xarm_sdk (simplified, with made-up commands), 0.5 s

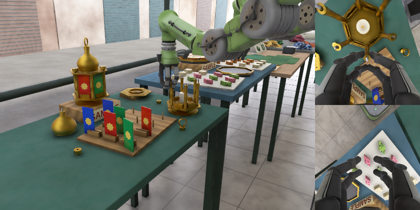R 392 -461 202, 0 0 -100, 61 79 0, 28, tips 19 -22 146, 18 22 146, -18 22 146, -18 -22 146. L 526 -18 130, -1 0 -100, -82 57 0, 7, tips 19 10 146, 18 -13 146, -18 -4 145, -18 5 145. Base. Camera -38 878 422, 54 -77 -34, -82 -57 0
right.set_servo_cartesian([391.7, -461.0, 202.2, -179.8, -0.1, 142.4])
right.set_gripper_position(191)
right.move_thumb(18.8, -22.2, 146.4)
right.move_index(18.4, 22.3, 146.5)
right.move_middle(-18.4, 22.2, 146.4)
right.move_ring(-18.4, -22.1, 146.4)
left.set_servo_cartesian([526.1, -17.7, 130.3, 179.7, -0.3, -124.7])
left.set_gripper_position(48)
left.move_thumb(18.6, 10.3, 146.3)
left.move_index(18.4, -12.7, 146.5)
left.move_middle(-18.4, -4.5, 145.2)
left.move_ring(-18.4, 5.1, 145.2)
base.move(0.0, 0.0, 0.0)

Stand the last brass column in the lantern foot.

right.set_servo_cartesian([391.4, -461.0, 202.3, -179.8, -0.1, 142.4])
right.set_gripper_position(193)
right.move_thumb(18.1, -22.6, 146.3)
right.move_index(18.4, 22.6, 146.5)
right.move_middle(-18.4, 22.9, 146.4)
right.move_ring(-18.4, -21.9, 146.4)
left.set_servo_cartesian([526.5, -17.6, 128.1, 179.9, -0.3, -124.7])
left.set_gripper_position(0)
left.move_thumb(18.6, 4.4, 143.3)
left.move_index(18.4, -2.6, 142.3)
left.move_middle(-18.4, 4.5, 141.2)
left.move_ring(-18.4, -3.9, 141.2)
base.move(0.0, 0.1, 0.0)
